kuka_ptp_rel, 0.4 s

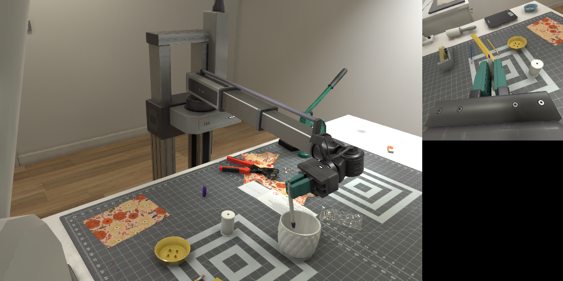R joints 9 229 229 -76 -95 -89, 851 -310 215, -25 -94 -24, -97 26 0, 9. Torso joints 549. Base. Camera 1274 -920 663, -71 57 -41, 62 78 3

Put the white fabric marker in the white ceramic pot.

PTP_REL {A1 0.01, A2 0.0, A3 0.0, A4 -0.06, A5 0.01, A6 -0.01}
GRIP(0.0)
SET_torso({t1 -39.7})
